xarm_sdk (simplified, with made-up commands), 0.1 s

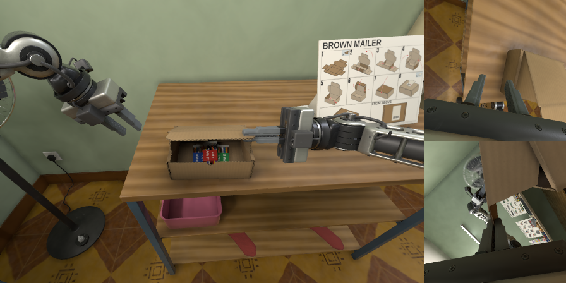R 418 -77 163, -2 100 0, -41 -1 -91, 2. L 481 205 134, 28 -35 -90, -2 -93 35, 37. Base. Head 0 42. Camera 123 0 410, 74 0 -67, 0 -100 0
right.set_servo_cartesian([417.6, -76.7, 162.6, -90.1, 24.4, 1.3])
right.set_gripper_position(17)
left.set_servo_cartesian([481.4, 205.2, 133.9, 158.4, -15.6, 5.0])
left.set_gripper_position(287)
base.move(0.0, 0.0, 0.0)
head.move(-0.1, 42.0)

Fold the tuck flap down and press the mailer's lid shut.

right.set_servo_cartesian([408.7, -76.6, 141.6, -90.0, 10.9, 1.8])
right.set_gripper_position(0)
left.set_servo_cartesian([507.0, 204.9, 136.1, 156.2, -2.9, 2.4])
left.set_gripper_position(296)
